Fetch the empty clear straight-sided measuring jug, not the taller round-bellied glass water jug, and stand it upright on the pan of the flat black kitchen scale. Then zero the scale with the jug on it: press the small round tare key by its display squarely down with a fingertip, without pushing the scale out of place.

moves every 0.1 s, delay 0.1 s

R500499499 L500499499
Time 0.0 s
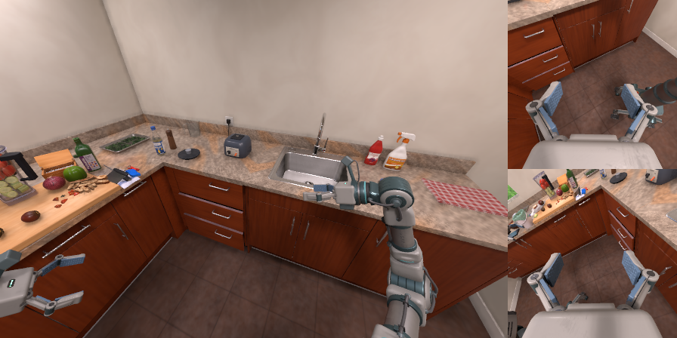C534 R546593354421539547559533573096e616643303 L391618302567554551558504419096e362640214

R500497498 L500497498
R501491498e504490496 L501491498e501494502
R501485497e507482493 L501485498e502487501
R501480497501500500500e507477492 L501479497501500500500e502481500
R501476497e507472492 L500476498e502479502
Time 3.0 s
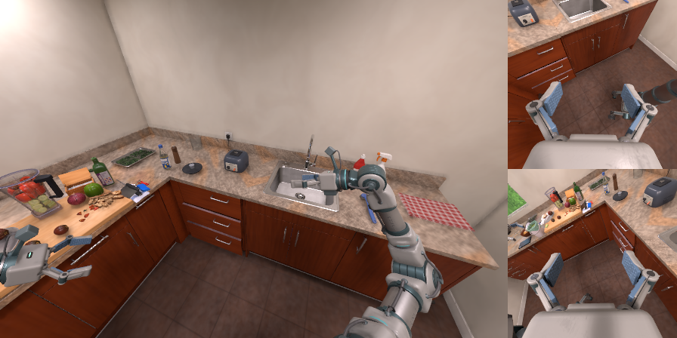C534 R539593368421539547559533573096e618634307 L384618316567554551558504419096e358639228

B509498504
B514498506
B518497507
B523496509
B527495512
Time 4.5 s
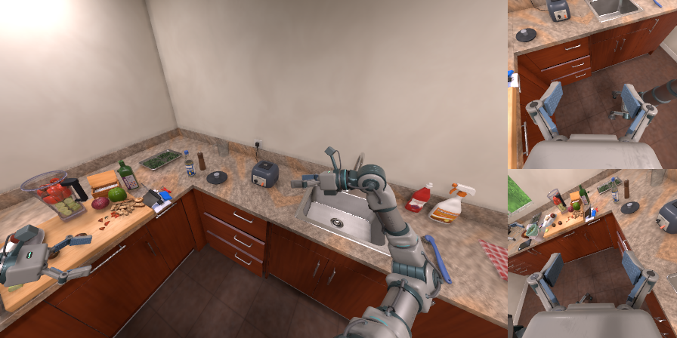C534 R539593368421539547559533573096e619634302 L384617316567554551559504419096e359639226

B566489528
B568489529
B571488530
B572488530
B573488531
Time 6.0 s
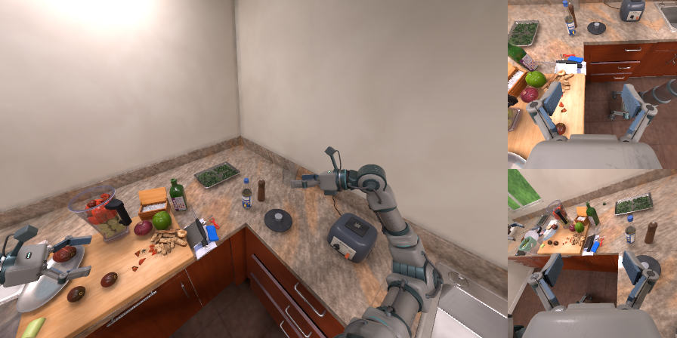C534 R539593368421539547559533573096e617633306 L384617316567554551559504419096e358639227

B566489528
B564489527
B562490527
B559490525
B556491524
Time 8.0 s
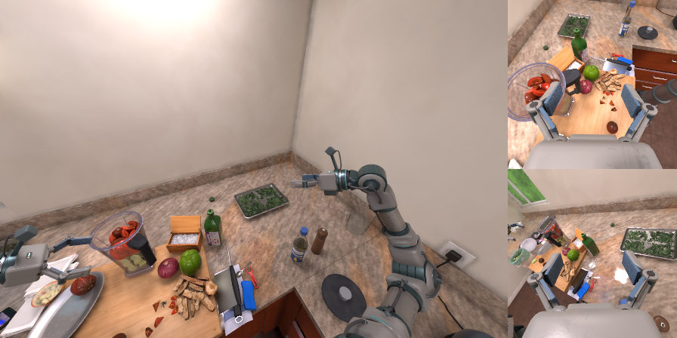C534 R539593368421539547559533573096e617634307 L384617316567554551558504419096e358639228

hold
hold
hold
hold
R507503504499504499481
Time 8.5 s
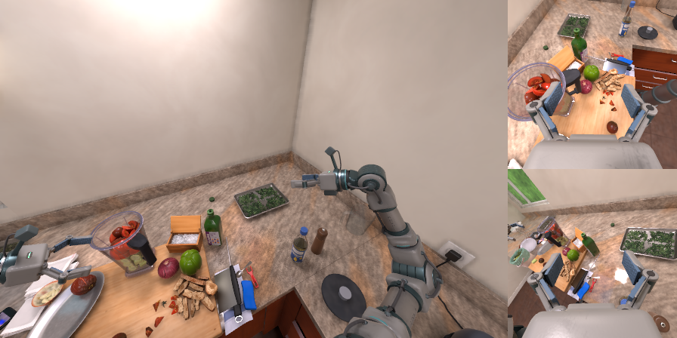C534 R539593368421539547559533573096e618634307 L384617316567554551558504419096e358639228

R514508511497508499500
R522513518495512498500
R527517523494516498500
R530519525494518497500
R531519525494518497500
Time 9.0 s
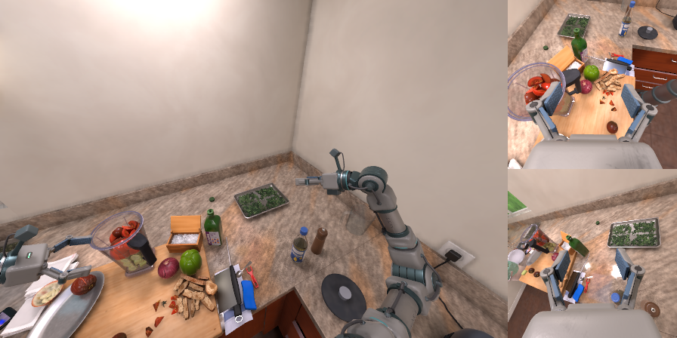C534 R551601379434546560575537554077e618637305 L384617316567554551558504419096e358639228

R531518525494518497500
R531519526494518497500
R532519524493518497500
R532519522493519497500
R532518518494519497500
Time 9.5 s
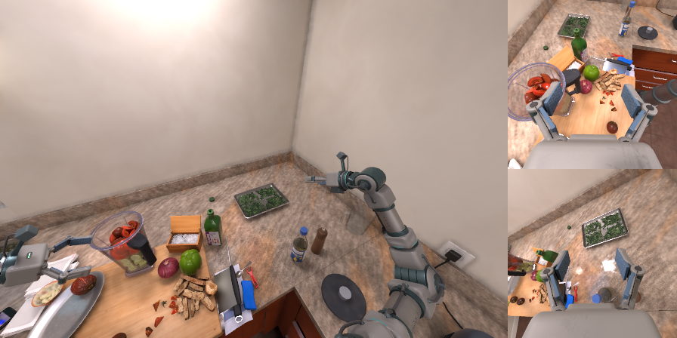C534 R568612392458557571590538522077e619636303 L384617316567554551558504419096e358639228

R533519516494518497500
R534518512493518497500
R534519510493518496500
R535519506494518496500
R536519503494518497500
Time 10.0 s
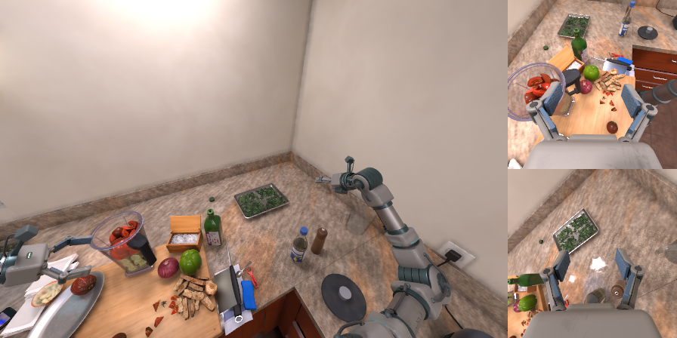C534 R586623399485567573593534488077e620635302 L384617316567554551558504419096e358639228

R536518500493519497500
R536518497493519497500
R537518494494518497500
R538518491494518497500
R538518489493518497500
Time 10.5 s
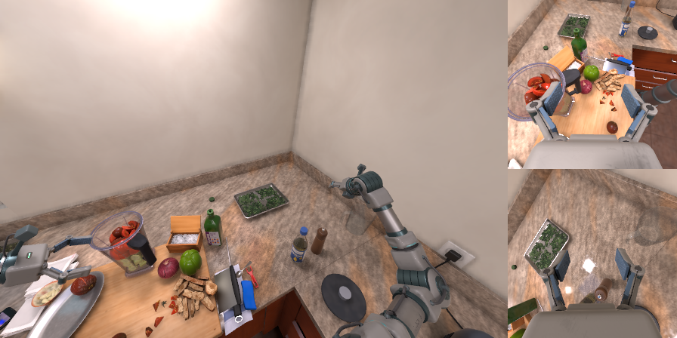C534 R606634398511576564584527454077e620639301 L384617316567554551558504419096e358639228

R538518487493518496500
R538518486493518496500
R538518486493518497500
R538518487493518497500
R538518487494518497500
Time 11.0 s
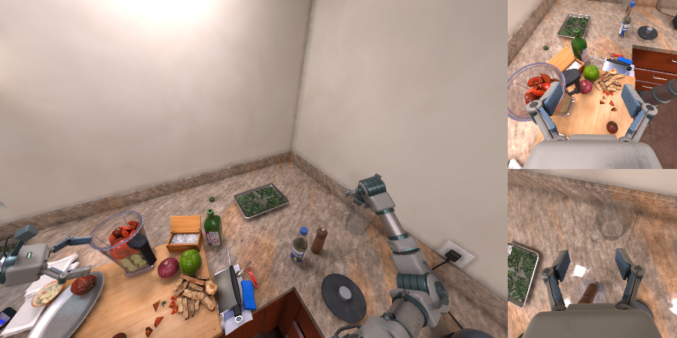C534 R627645392533582546566515426077e621642299 L384617316567554551558504419096e358639228

R538523489494517497500
R537529492494515497500
R530536499496510497500
R522539505
R515534506
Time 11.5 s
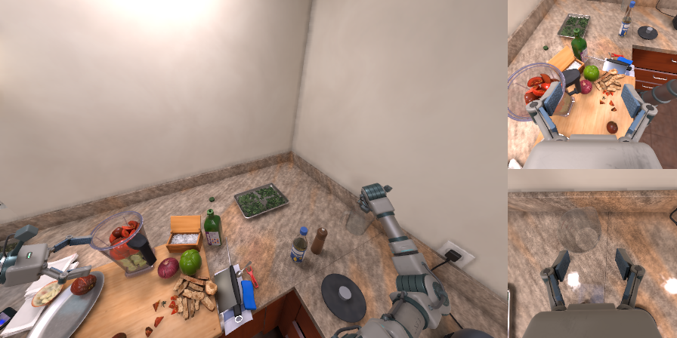C534 R644662390545584531548506413077e620645298 L384617316567554551558504419096e358639228

R509523504
R503510502
hold
hold
R499498498
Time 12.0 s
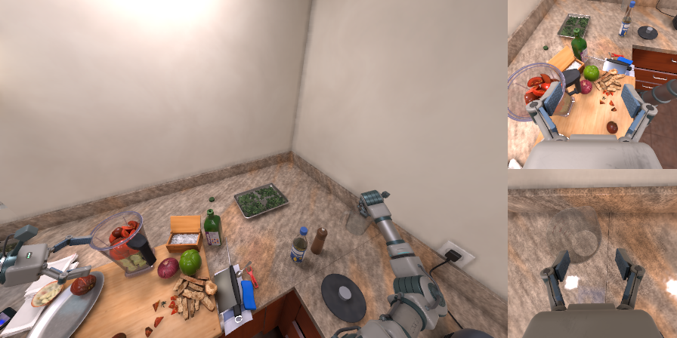C534 R647669392545584531548506413077e620646298 L384617316567554551558504419096e358639228

hold
hold
R499497497
hold
R499497497
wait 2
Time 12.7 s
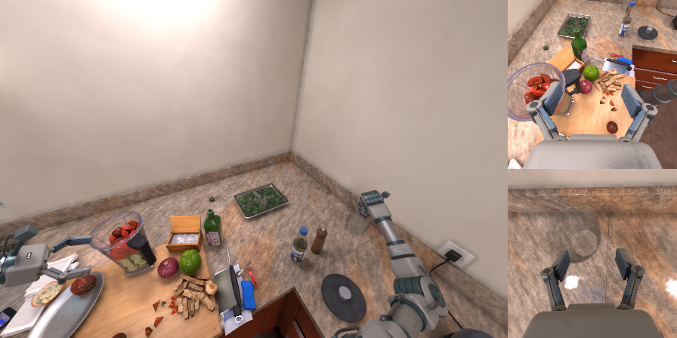C534 R647669391545584531549506413077e620647297 L384617316567554551558504419096e358639228

R506506499500501500481
R512515500
R516521501
R516522502
R514520503500500500500
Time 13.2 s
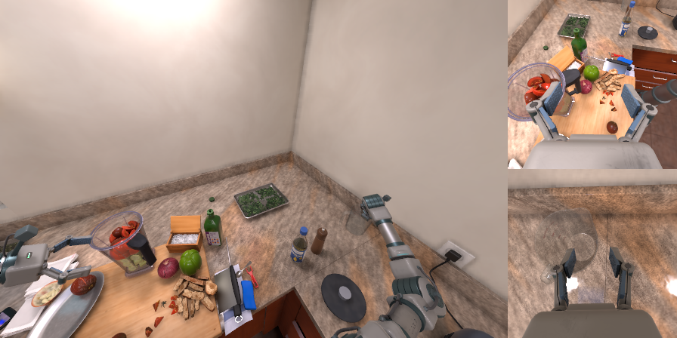C534 R653678392545584530548506412058e619648298 L384617316567554551558504419096e358639228

R510516504
R508513504
R506511503
R503506501
R501500499
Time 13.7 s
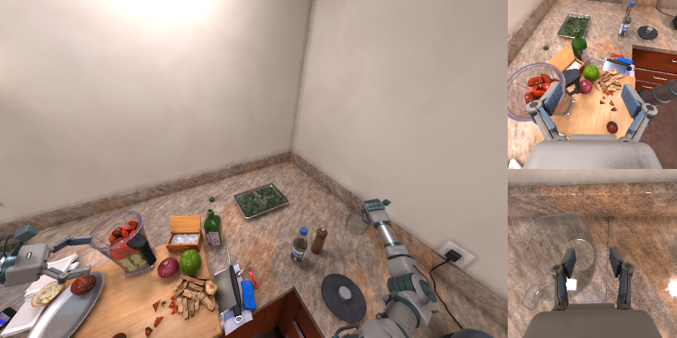C534 R657685395545584530548506412058e618649300 L384617316567554551558504419096e358639228

hold
R499497498500500500460
R499497498500500500460
R499498498500500500460
R499498498501500500460
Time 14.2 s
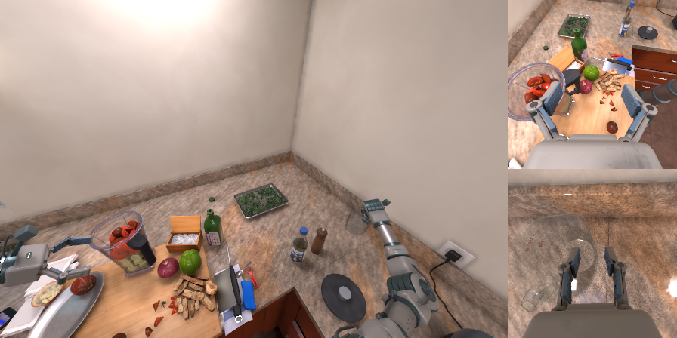C534 R658685395545584530548506412024e618649300 L384617316567554551558504419096e358639228

R500498498501500500477
R500498498500500500500
hold
hold
R498486498
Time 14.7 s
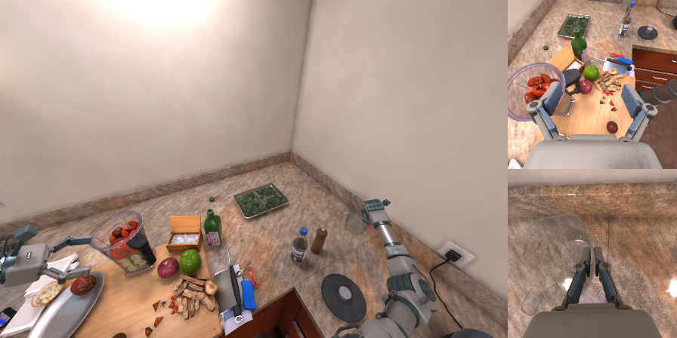C534 R658686395545584530548506412006e617649300 L384617316567554551558504419096e358639228

R495474499e500494503
R489467501501499500500
R481468503501497500500
R468471507500495500500
R456475511500493500500
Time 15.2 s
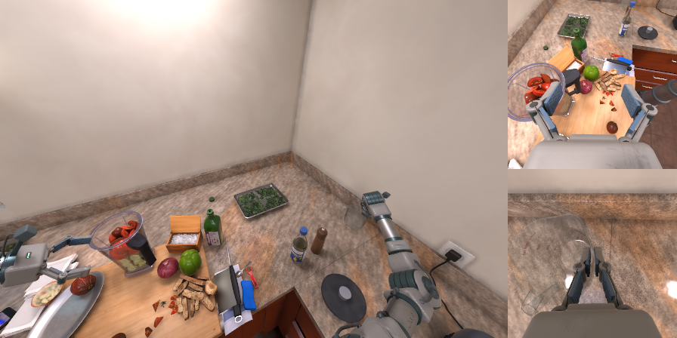C534 R649672397544584532551506414006e618644302 L384617316567554551558504419096e358638228

R450478513500492501500
R448478514501491501500
R447477514501491501500
R447477514501491501500
R447477513501491501500e481500522
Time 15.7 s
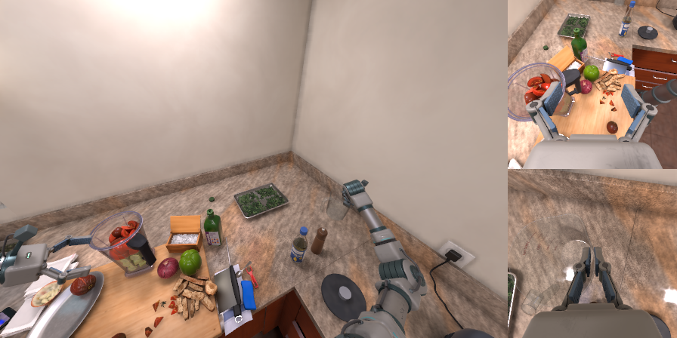C534 R623661406538584538564506423006e612644311 L384617316567554551558504419096e358638228

R447477512501490500500e483495520
R447477509500490500500e483492520
R447477506500489501500e483493519
R447476504501488501500e483494517
R447475501501488501500e484492516
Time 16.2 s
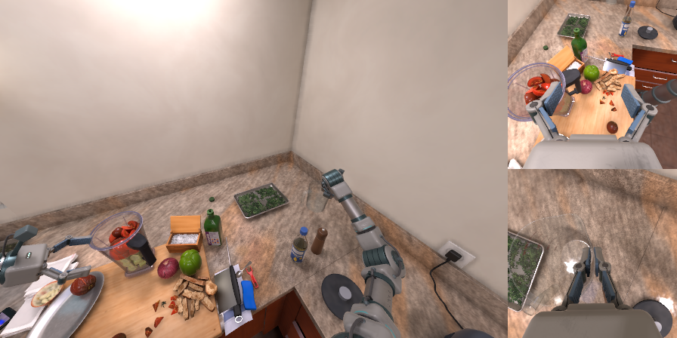C534 R595650412531584545577506437006e604641320 L384617316567554551558504419096e358638227

R447475497501488501500e485492514
R447475494500487501500e486489513
R448475491500486500500e486490512
R449475488500485500500e485492512
R449476484500484501500e487488511
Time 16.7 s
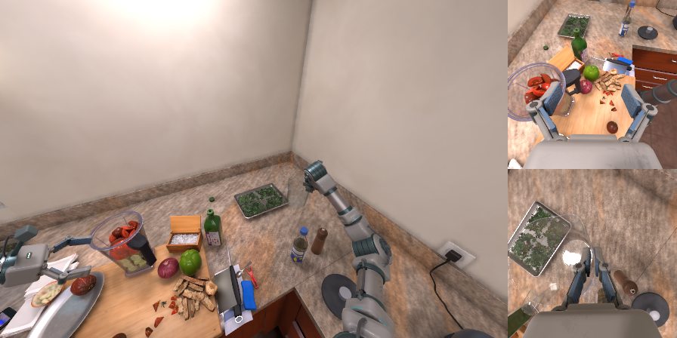C534 R567638409519584551591505458006e597635327 L384617316567554551558504419096e358639227

R450475482500484501500e487488510
R451475480500484501500e488486509
R451475479500484501500e488482509
R451475479500484501500e487479509
R452475479500484501500e486478509
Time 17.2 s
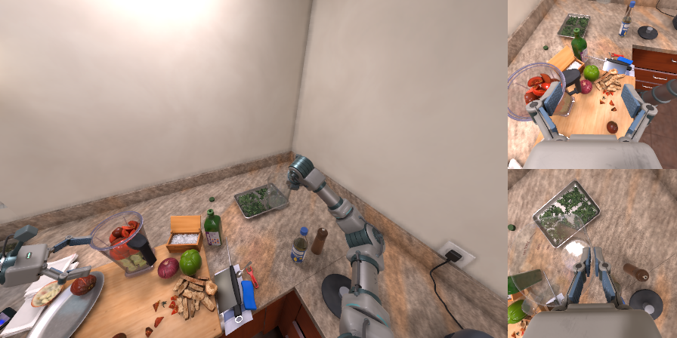C534 R540625400503584554599505486005e591626332 L384617316567554551558504419096e358638228

R453475479500484501500e485478508 Le501501503
R456477480500485501500e484478507
R465482484500488501500e487481505
R476487489500492501500
R489492494500496501500
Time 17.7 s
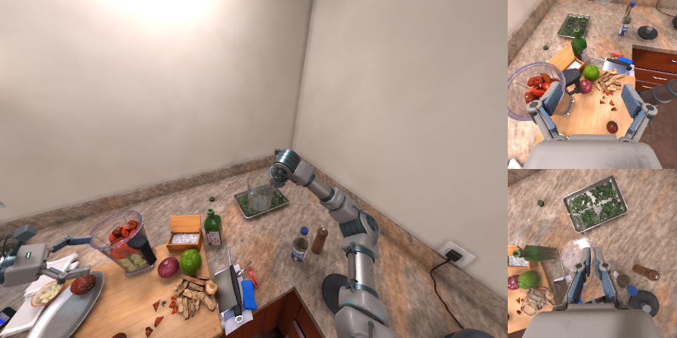C534 R520615392490584554599505510005e585615335 L384617316567554551558504419096e359639228

R497497497
hold
R502498499500500501500
hold
R501498499 B500502500
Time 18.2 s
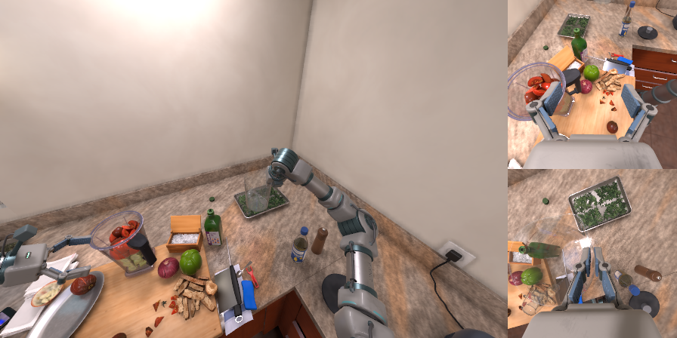C534 R519614392489584554599506511005e584615335 L384617316567554551558504419096e359639228

B499506501
B499511501
B499515501
B498519502
B497524503
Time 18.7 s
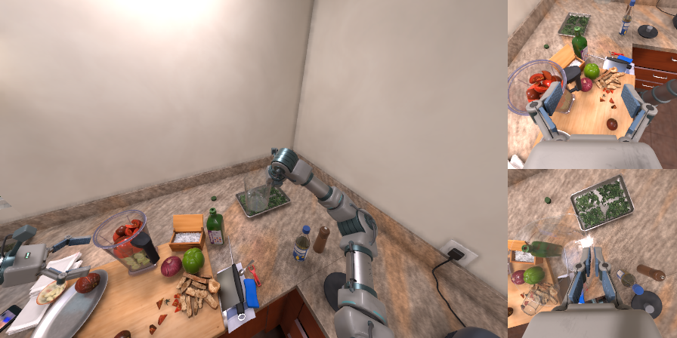C534 R518615391488584553599507511005e582615334 L383617315567554551559504419096e357639226

B497528503
B497532503
B497535504
B496538504
B496542504
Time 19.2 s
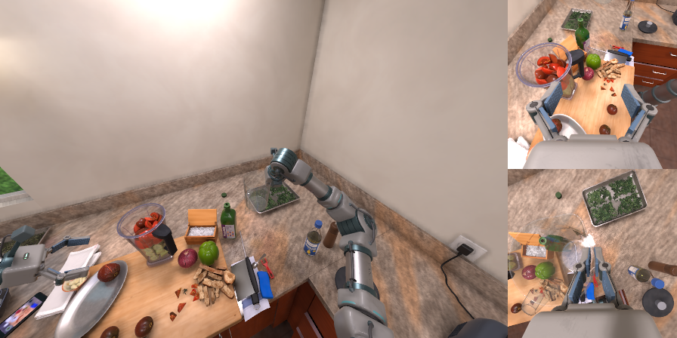C534 R518614391489584554599506511005e582615335 L383617315567554551559504419096e358639227

B495546505
B495550506
B495553506
B495556506
B494559506
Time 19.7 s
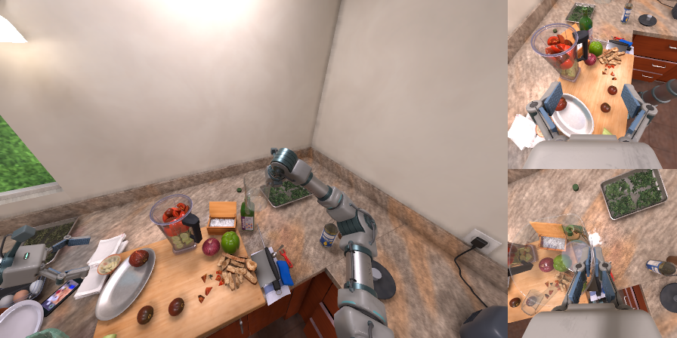C534 R518615391489584554599506511005e582615335 L383617315567554551559504419096e357639227

B493562506
B493564507
B494566507
B493568507
B493570507
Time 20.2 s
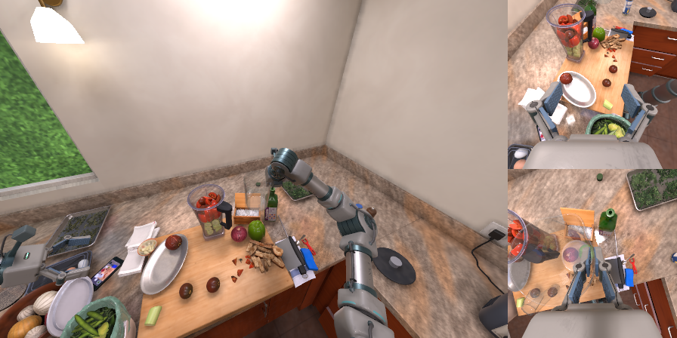C534 R518615391489584554599506511005e583615335 L384617315567554551558504419096e358639227

B493571508
B493573508
B492574508
B492575508
B492576508
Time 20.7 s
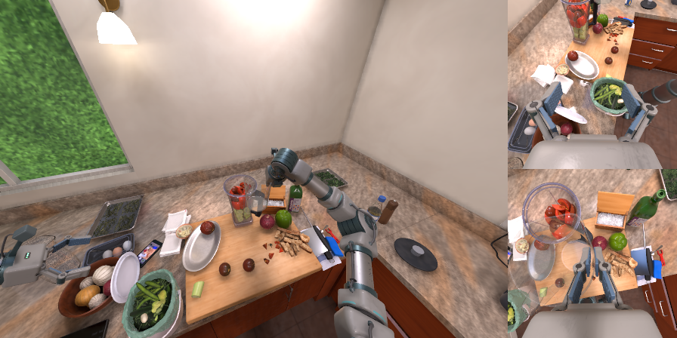C534 R519615391489584554599506511005e583615335 L384617316567554551558504419096e358639227

B492576508
B492576508
B492576508
B492576508
B492575508
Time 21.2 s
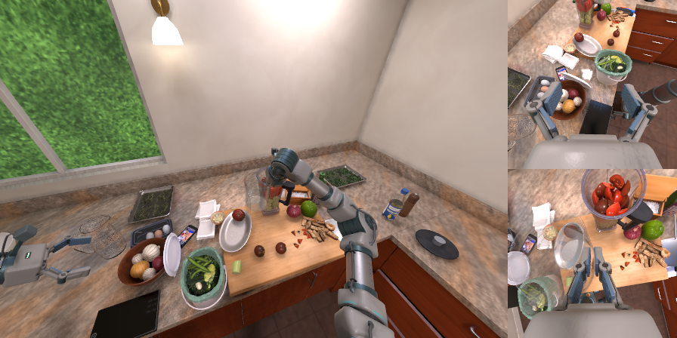C534 R519615392489584554599506511005e588615337 L384617316567554551558504419096e362639230

B493574508
B493573508
B493572508
B492570508
B493568507
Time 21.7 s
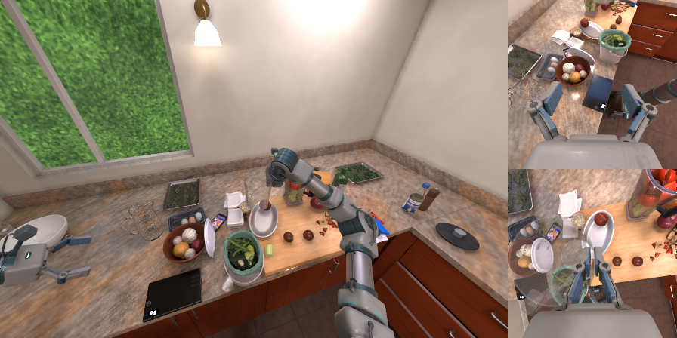C534 R519615392489584554599506511005e584615335 L384617316567554551558504419096e359639228

B493566507
B494565507
B494561507
B494559506
B494556506
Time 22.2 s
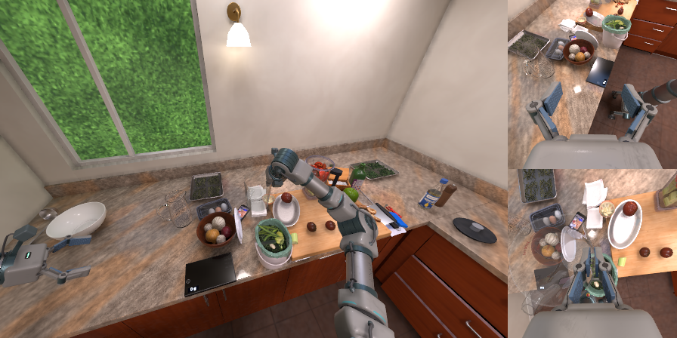C534 R519614392489584554599506511005e585615336 L385617316567554551559504419096e360639228

B494553506
B495549505
B496546505
B496543505
B496539504
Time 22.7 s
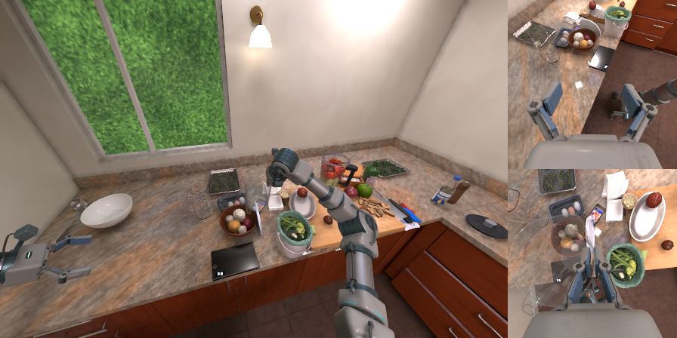C534 R519614392489584554599506511005e585615336 L385617316567554551558504419096e360639228

B496536504
B497532503
B497527503
B498523503
B498519502
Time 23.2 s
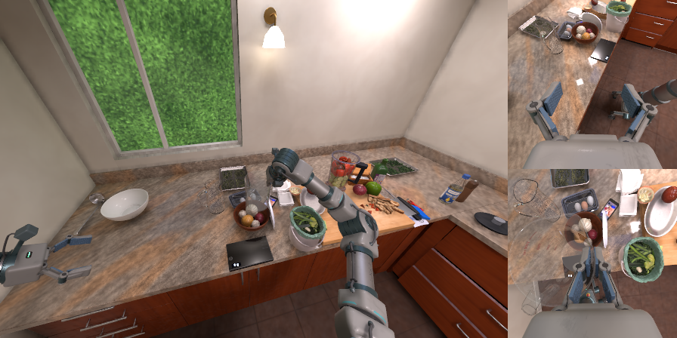C534 R520614392489584554599506511005e586615336 L385617316567554551559504419096e360639229

B499515501
B499510501
B499506501
hold
hold
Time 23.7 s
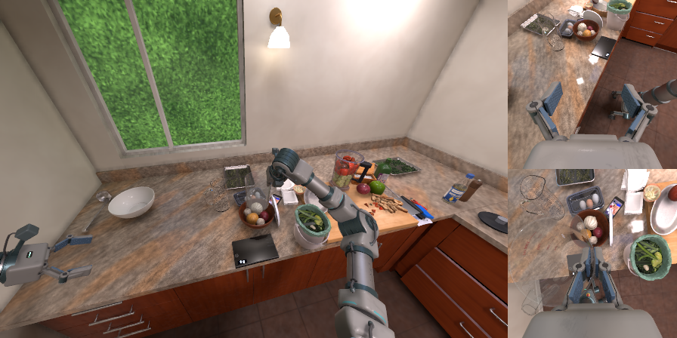C534 R520614392489584554599506511005e586615336 L385617316567554551558504419096e360639229

hold
hold
hold
hold
R500509495500499500500
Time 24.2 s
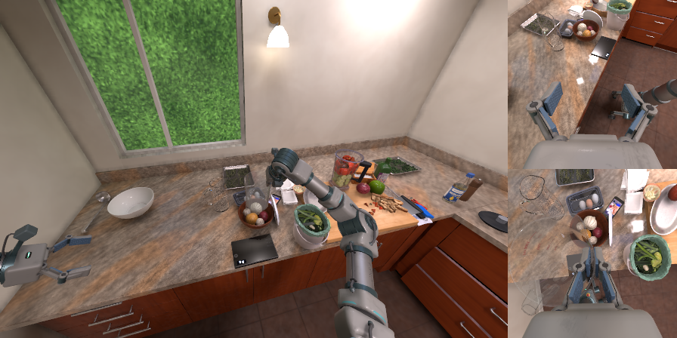C534 R519614392489584554599506511005e584615335 L384617316567554551558504419096e359639228

R500523492500497500500
R501537490500495501500
R501544488500494501500
R501549486499493501500
R500550485499493500500
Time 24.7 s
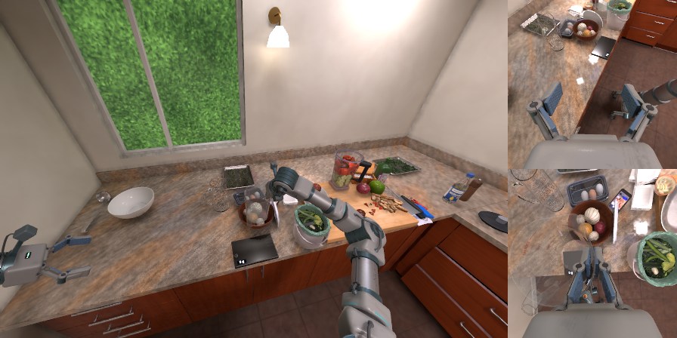C534 R519635387484583553598506520005e593625331 L384617316567554551558504419096e359639228

R499549486499493500500
R499546487499494501500
R500535489499495501500
R501523492500497500500
R501511495
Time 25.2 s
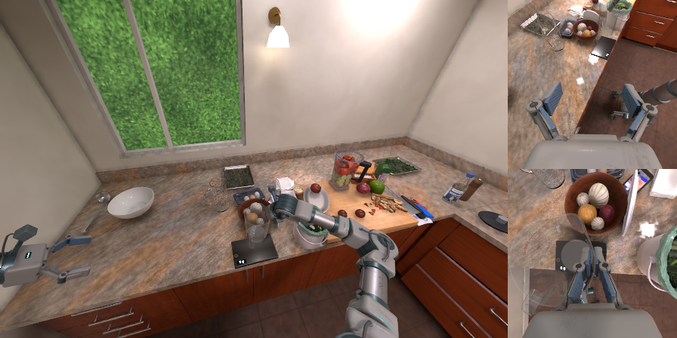C534 R518657382479584551596506529005e601632325 L384617316567554551558504419096e359639228

hold
R500498499
hold
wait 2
R501498499
R502498500
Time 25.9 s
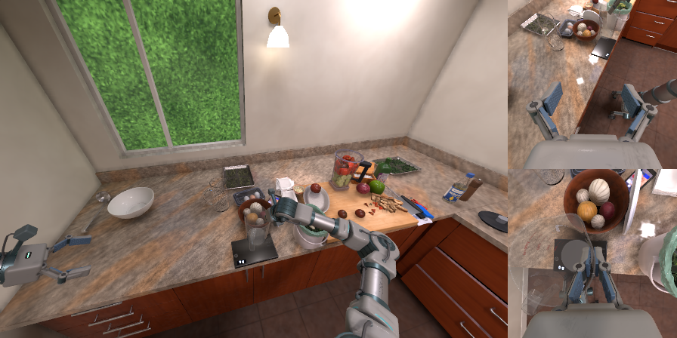C534 R518658381479584551596506529005e601633325 L384617316567554551558504419096e359639228

hold
hold
hold
R501508498
R501519499500499501500
R501526499
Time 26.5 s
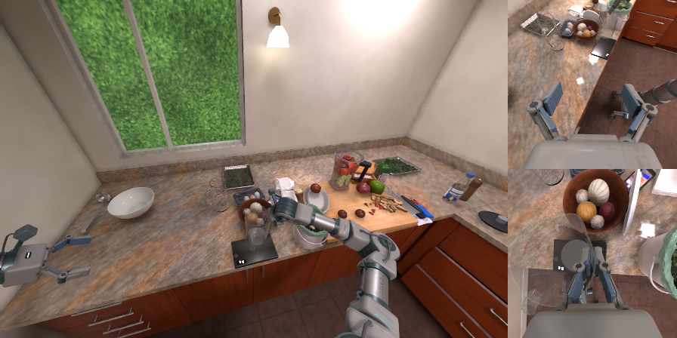C534 R518661382479584551595506529005e602634324 L384617316567554551558504419096e359639228

R502527499e502506497
R502528499e501505498
R502525500
R501520499
R501514498
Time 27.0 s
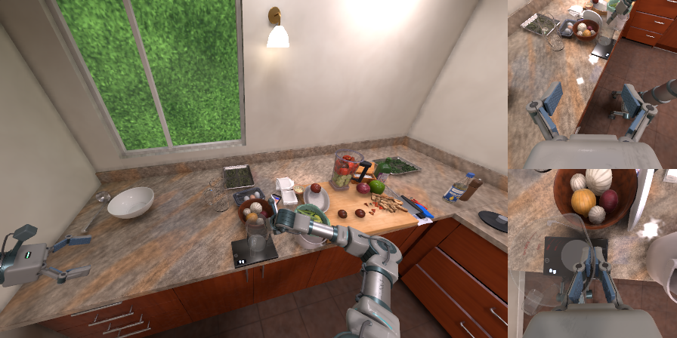C534 R519676382479583551595506530005e603637322 L384617316567554551558504419096e359638228

R500510498
R500508498
R501504499
R501500499
hold
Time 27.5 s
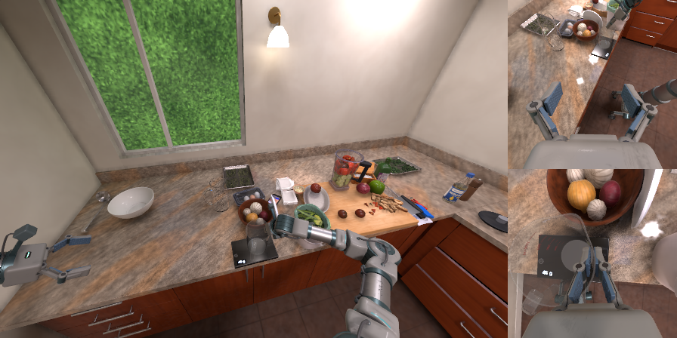C534 R519681382478583551595507530006e603638322 L384617316567554551558504419096e359639228

hold
R500499499500500500540
R500499499500500500540
R501499499500500500540
R501499499500500500540
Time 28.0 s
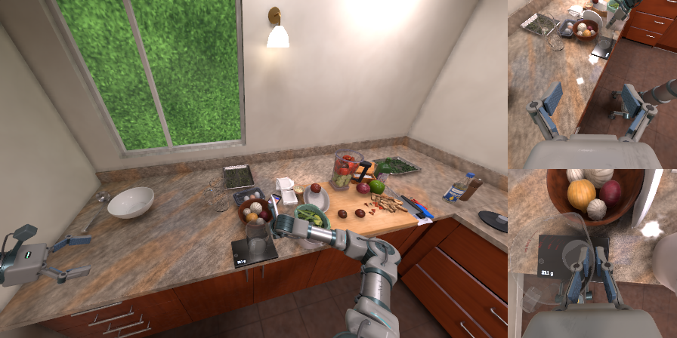C534 R519681382479584551595506530027e603638322 L384617316567554551558504419096e359639228

R501499499500500500526
hold
hold
hold
R502493496
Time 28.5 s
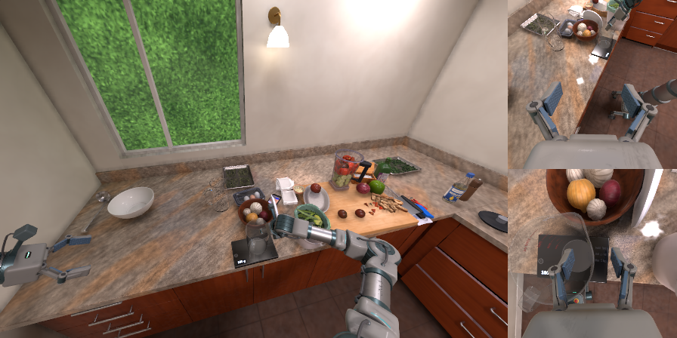C534 R519681382479584551595506530063e603638322 L384617316567554551558504419096e359638228

R504484491
R507472484
R510462478
R503462474499501500460
R486469474499503499460
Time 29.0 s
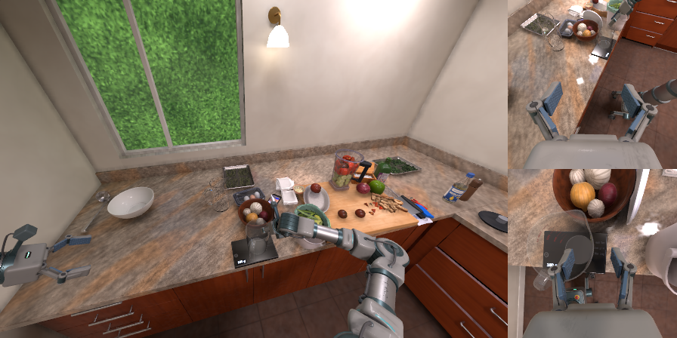C534 R522668375479583551595506529063e607633319 L384617316567554551558504419096e359638228

R467480476499505499460
R455489479499506499460e452506534
R450494480499507498474
R450495480499507498500
R450496480499507499500
